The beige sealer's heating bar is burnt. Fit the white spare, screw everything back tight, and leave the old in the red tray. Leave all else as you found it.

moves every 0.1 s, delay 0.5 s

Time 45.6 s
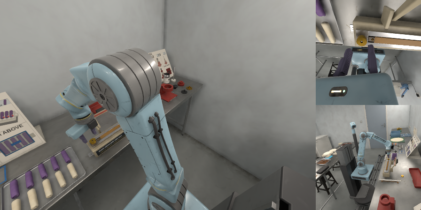C539 R425615330500600501539500592040e486525292

hold
hold
R500500500500500500460
hold
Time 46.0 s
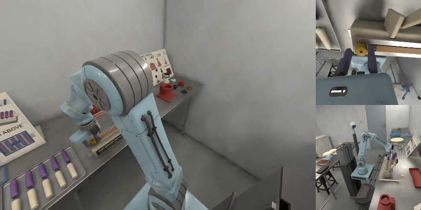C539 R424622329500600500539500592040e484526294

hold
hold
hold
hold
hold
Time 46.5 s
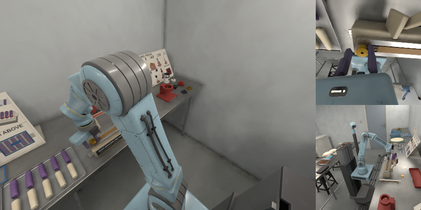C539 R424622329500600500539500592027e484526294

hold
R499500501500484500500
R497500501500468500500e501500507
R495500501500456500500
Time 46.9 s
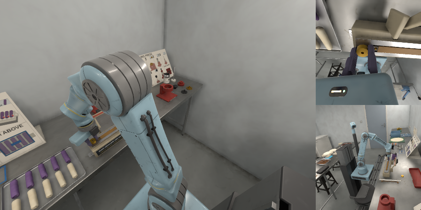C539 R424622329500600500539500592025e484526294

R494500500501450500500
R494500499501447500500
R494500498501447500500
R495500497501447500500
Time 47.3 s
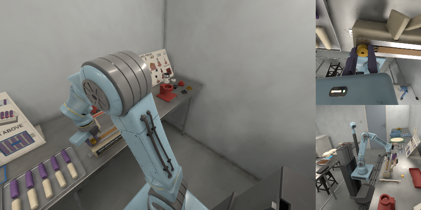C539 R424622329500600500524500597025e484526295

R496500496501447500500
R496500495501447500500
R497500495501447500500
R498500494501448500500
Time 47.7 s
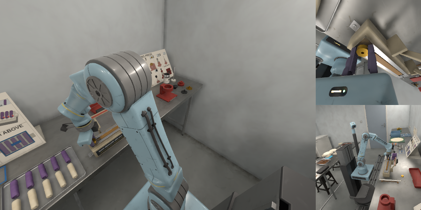C539 R421622329500600499444500583025e483527298

R499500494501446500500
R501500494501447500500e506500505
R502500494501447500500
R503500495500447500500
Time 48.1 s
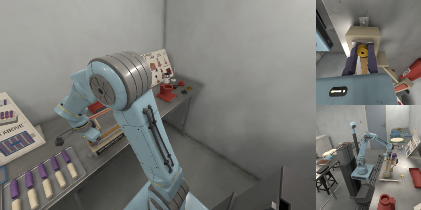C539 R420622327500600499404500527025e483527299

R504501495500447500500
R504501496500448500500
R505501497500449500500
R505501498500448500500
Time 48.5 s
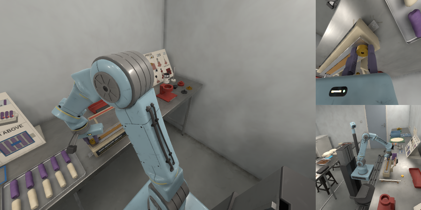C539 R421622324501600499418500442025e486527301

R505501499500449500500
R505501500500450500500
R505501501500450500500
R505501502500450500500e507501509
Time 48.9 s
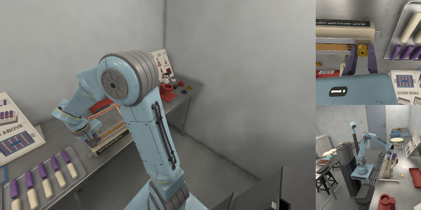C539 R423622323501600500483500401025e488526302

R504501503500448500500
R503501503500448500500
R502501504500448499500
R502502504500452499500
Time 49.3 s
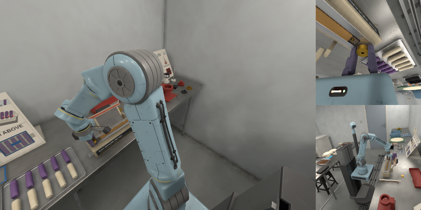C539 R425622323500600500555500416025e491526303

R501502503500462500500
R500502502500474499510
R500502500500488499500
R500501500500497500500
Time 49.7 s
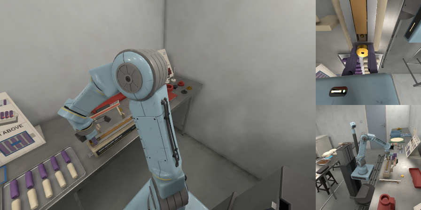C539 R426622325500600500595500470025e493527308

hold
hold
hold
R502500497500516500500
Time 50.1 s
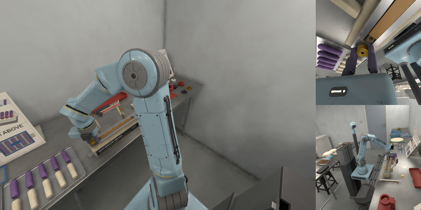C539 R426622327501600500598499519035e494528311

R503500495500532500500
R502500494500542501500
R499500494500548501500
R497500493500551500500
R495499494500551500500
